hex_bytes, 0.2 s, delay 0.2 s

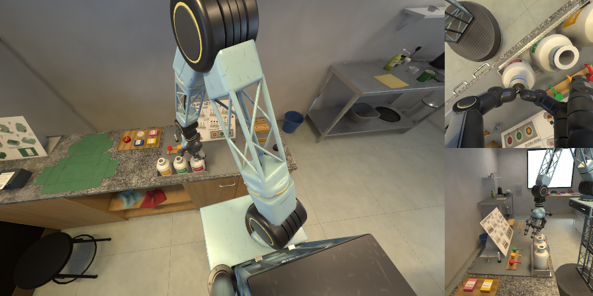R -164 768 489, 1 100 0, -84 1 54, 5, tips 0 -17 158, 30 110 169, 0 12 160, -30 109 168. Base. Camera 940, 0 81 58, 100 0 0

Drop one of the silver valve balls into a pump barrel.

8018027F6800800800FBB8007F38008007D682C80081B818800810800800800800
